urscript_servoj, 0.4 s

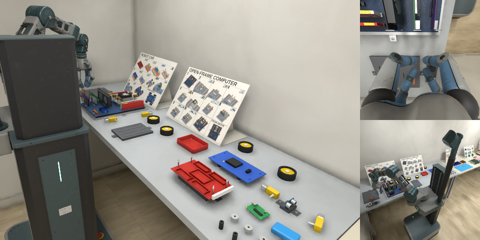R joints -14 69 37 86 1 58 -102, 471 -325 104, -1 1 -100, 70 72 0, 26, tips 0 -23 158, 23 0 158, 0 22 158, -22 0 158. Torso joints 589. Base. Camera -1130 159 558, 73 -56 -39, -59 -80 5
servoj([-0.2428, 1.2076, 0.6374, 1.5040, 0.0128, 1.0117, -1.7775])
rq_move(214)
set_thumb([0.000, -0.023, 0.158])
set_index([0.023, 0.000, 0.158])
set_middle([0.000, 0.022, 0.158])
set_ring([-0.022, 0.000, 0.158])
set_torso([0.589])
set_base([0.000, 0.000, 0.0000])

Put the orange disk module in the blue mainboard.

servoj([-0.1265, 0.9558, 0.8555, 1.1768, 0.0082, 1.1048, -1.6300])
set_middle([0.000, 0.023, 0.158])
set_base([0.000, 0.000, 0.0004])
